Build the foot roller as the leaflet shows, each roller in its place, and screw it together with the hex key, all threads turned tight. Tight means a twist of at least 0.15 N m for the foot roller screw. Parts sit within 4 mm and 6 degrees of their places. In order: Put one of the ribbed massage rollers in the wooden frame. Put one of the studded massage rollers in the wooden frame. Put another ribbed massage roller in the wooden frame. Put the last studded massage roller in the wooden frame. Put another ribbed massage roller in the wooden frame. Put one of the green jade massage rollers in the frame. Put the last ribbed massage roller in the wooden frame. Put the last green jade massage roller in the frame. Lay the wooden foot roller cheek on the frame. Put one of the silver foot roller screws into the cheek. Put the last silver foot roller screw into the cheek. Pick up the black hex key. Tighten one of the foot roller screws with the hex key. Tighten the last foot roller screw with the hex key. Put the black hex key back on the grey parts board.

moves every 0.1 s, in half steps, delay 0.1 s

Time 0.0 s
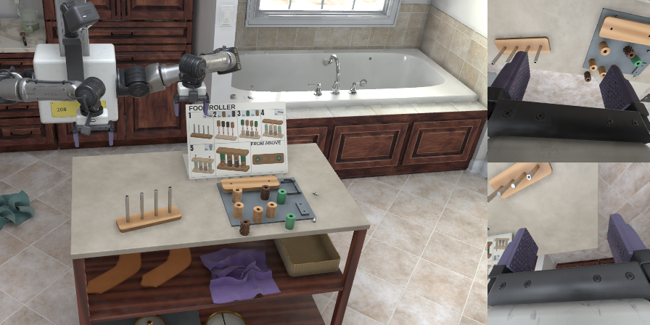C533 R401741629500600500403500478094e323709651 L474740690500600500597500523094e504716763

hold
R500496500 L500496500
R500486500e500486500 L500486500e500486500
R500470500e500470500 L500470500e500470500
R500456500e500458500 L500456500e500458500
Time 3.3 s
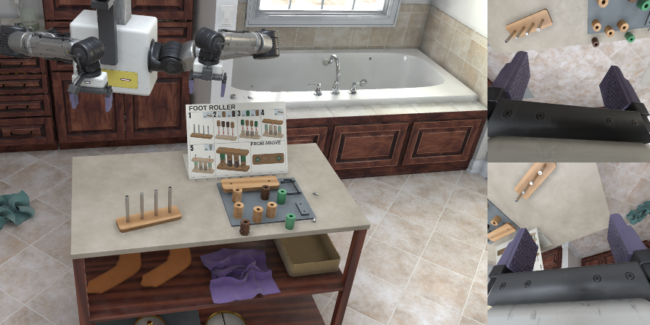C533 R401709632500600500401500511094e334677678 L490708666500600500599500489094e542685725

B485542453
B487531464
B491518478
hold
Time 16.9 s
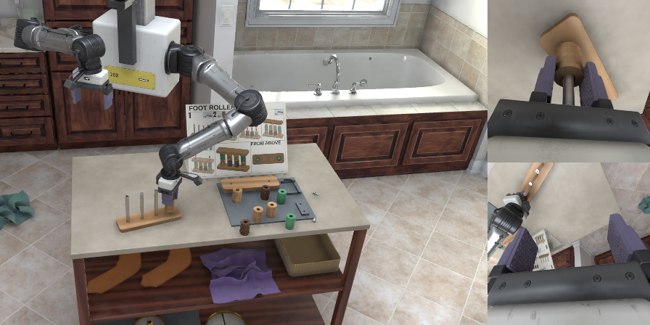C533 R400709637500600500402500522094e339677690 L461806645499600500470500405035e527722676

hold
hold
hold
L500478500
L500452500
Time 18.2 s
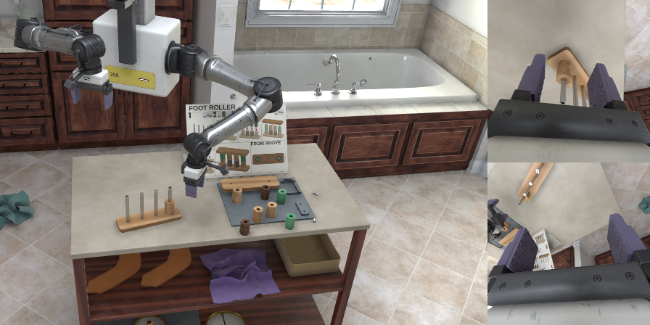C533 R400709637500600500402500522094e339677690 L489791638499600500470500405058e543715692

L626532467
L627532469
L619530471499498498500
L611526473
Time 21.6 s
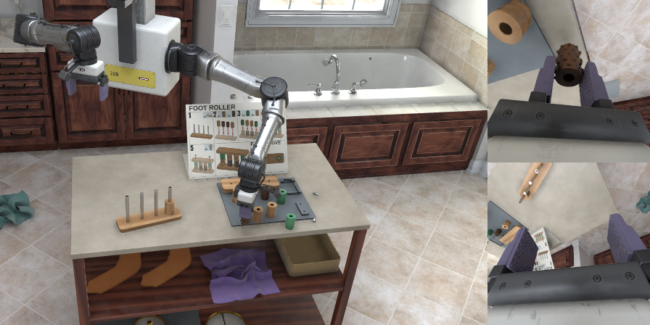C533 R394699635500600500402500522094e336673692 L528796628500600499471499404034e549717701

R405500479e448504512 L381456516e489484481
R413500482e453502514 L370468517e480486468
R432500484e463502511 L371474518e474490459
R452500488 L371474518e466494452
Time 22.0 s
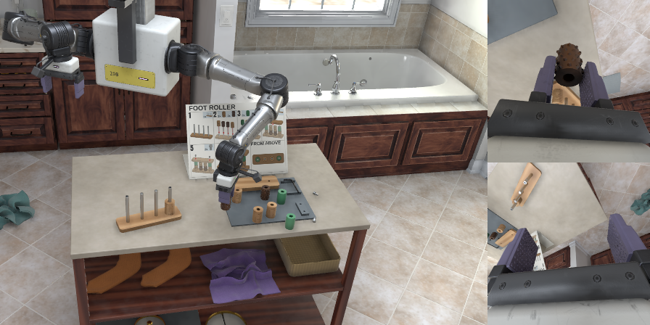C533 R375699632500600500402500522094e326674694 L504787631500600500471500404034e546714695

R472500493 L369476519e458494445
R486500498 L369476519e451492440
L369474519e443488439
L371474518e439486439
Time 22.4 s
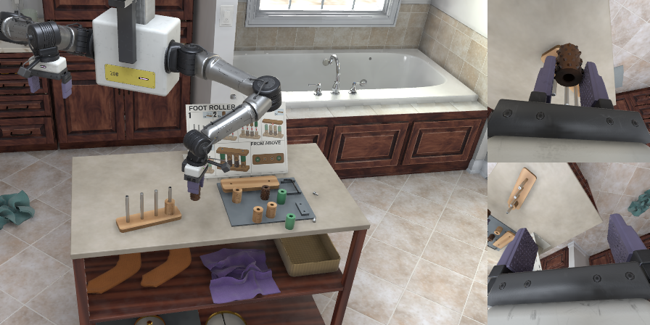C533 R370699630500600500402500522094e324674695 L477782636500600500471500404034e536712683

L377476518
L388478517
L411482514
L438488510
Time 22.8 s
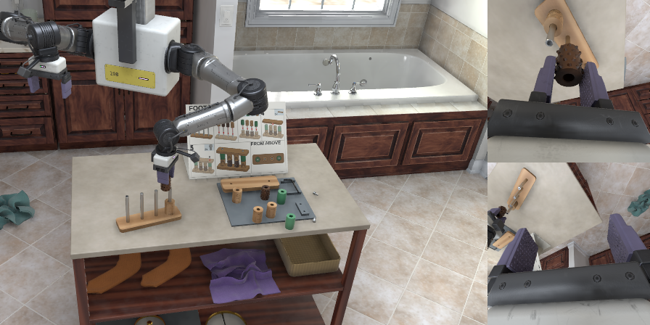C533 R370699630500600500402500522094e324674695 L452777639500600500471500404034e523711672

L467494505
L486498503
L497500499
hold
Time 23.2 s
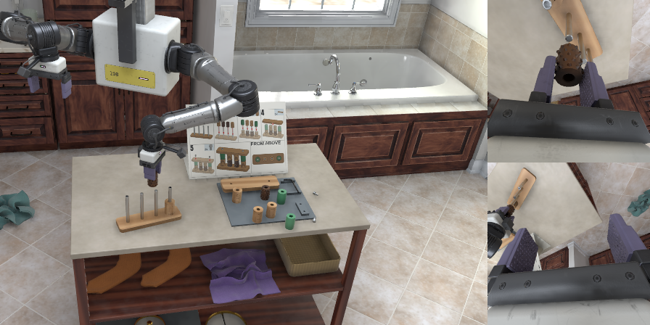C533 R370699630500600500402500522094e324674695 L446776640500600500471500404034e520711670

hold
hold
L511512499
L521522497
L519528498
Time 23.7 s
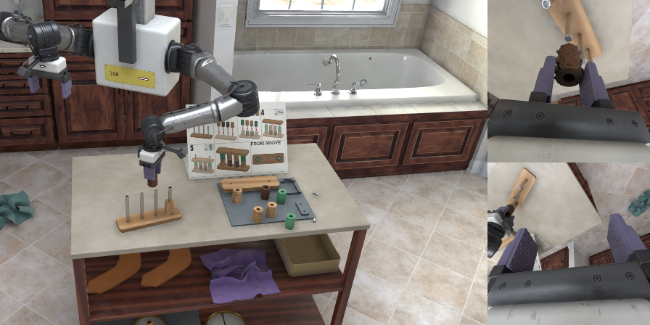C533 R370699630500600500402500522094e324674695 L447778640500600500471500404034e521712671

L509526500
L500530500
L500536500e494512496
L500552500e488516493
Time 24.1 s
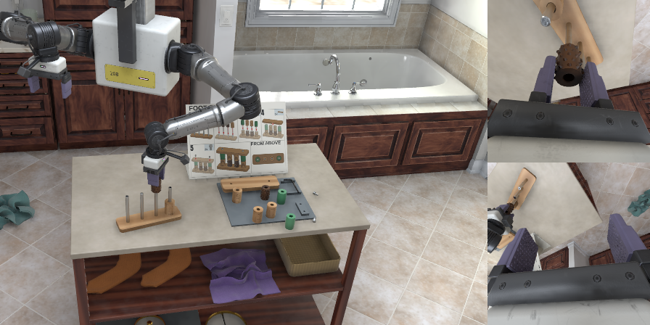C533 R370699630500600500402500522094e324674695 L449784640500600500471500404034e521715671

L500566500
L500576500
L500574500
L500564500
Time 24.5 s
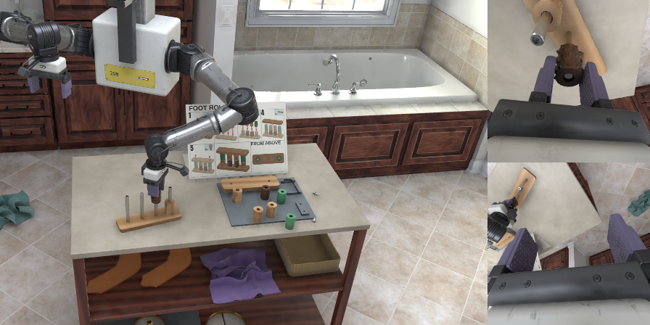C533 R370699630500600500402500522094e324674695 L449798640500600500471500404034e518721670

L500550500
L500528500
hold
hold
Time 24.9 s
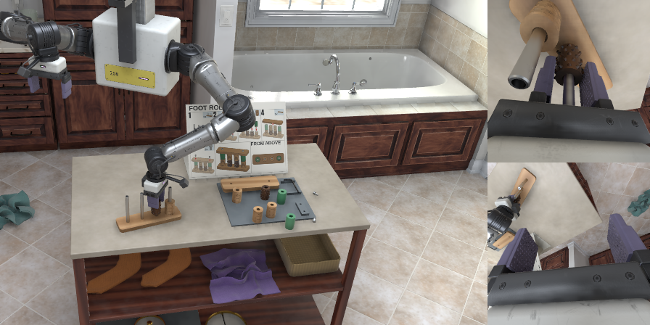C533 R370699630500600500402500522094e324674695 L449806640500600500471500404034e517725669

hold
hold
L501500502500500500510
L500500500500500500507
L500500500
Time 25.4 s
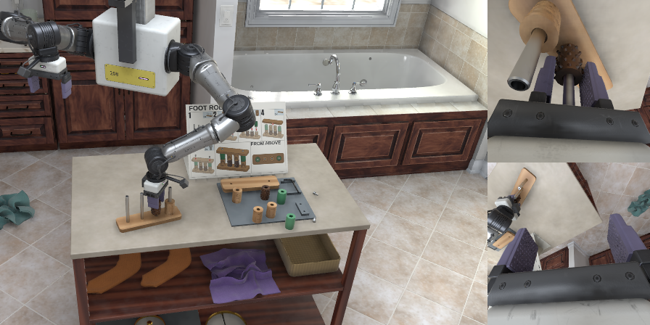C533 R370699630500600500402500522094e324674695 L449806640500600500471500404034e517725669

hold
hold
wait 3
L500480500
L500454500
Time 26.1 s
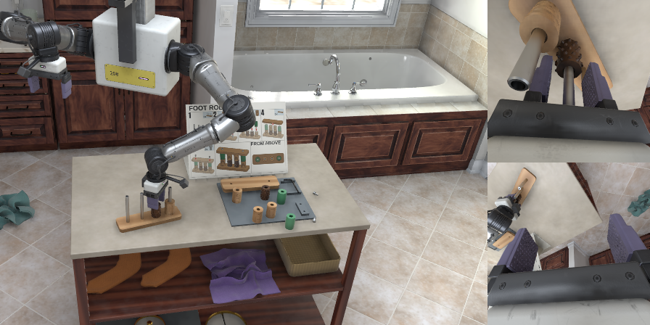C533 R370699630500600500402500522094e324674695 L449806640500600500471500404041e517724669

L502424499e510458502
L508410503500500500517
L537422516
L571452532502500499500
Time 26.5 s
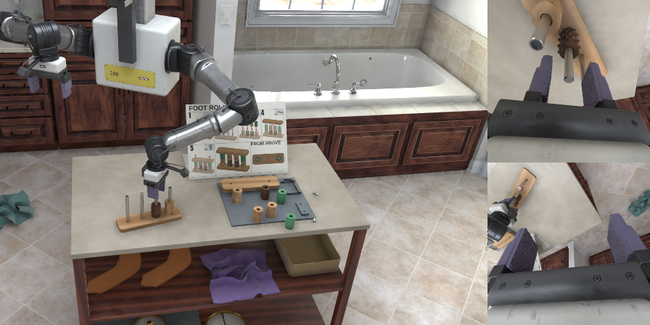C533 R370699630500600500402500522094e324674695 L450790640499600499471499404041e523716672

L601488547
L611512550
L615524553
L615526553
